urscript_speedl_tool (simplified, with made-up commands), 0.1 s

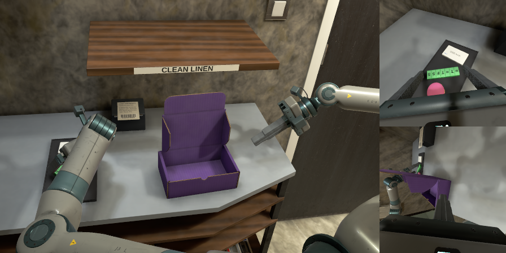R 257 719 926, -79 59 -20, 57 81 15, 0. L -321 776 864, -48 77 42, 66 0 75, 128. Base. Camera 827, 4 59 81, 100 -6 0

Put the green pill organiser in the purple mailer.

right: speedl(in_tool([0.000, 0.000, 0.000, 0.00, 0.00, 0.00]), a=5)
right: rq_move(255)
left: speedl(in_tool([-0.020, -0.003, 0.032, 0.00, 0.00, 0.00]), a=5)
left: rq_move(0)
set_base([0.000, 0.000, 0.00])
